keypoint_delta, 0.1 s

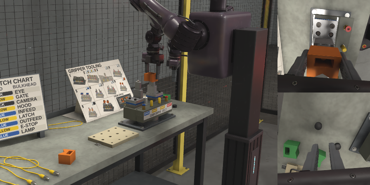R 211 496 2195, -1 100 0, -23 0 -97, 20. L 78 440 2020, -1 100 0, 79 0 -61, 55. Base. Camera 657, 0 25 97, 100 -1 0

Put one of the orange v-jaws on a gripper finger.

R500500500 L500505500493499505508500493 B500500500
